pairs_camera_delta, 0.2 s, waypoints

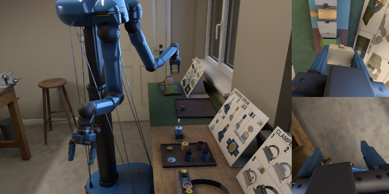R -289 282 1051, -11 99 -4, -95 -9 31, 94. L 260 -227 2108, 8 90 43, 100 -6 -6, 53. Base. Camera 765, -3 -93 -37

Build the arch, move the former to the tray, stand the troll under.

R: position x=+0 y=+0 z=+0 | L: position x=-26 y=-8 z=+45 rotation rx=-2.1 ry=-4.6 rz=-0.4 grip=-10 | base forward=+0 left=+0 turn_left=+0.0
